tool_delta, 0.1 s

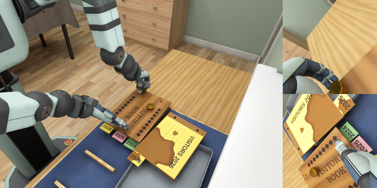R -55 449 436, 71 3 70, 22 94 -26, 26, tips 46 87 62, 22 121 81, 4 129 86, -15 119 85. L 6 523 588, -1 100 0, -49 0 -87, 21, tips 14 -23 104, 20 -57 105, 5 -56 105, -8 -34 51. Base. Camera 595, 0 68 73, 100 -1 0

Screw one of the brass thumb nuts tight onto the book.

R498504499499500501504t500500500i500501499m496506487r500502497 L498499502500500555485t500490498i499507498m500504498r500500498 B500500500
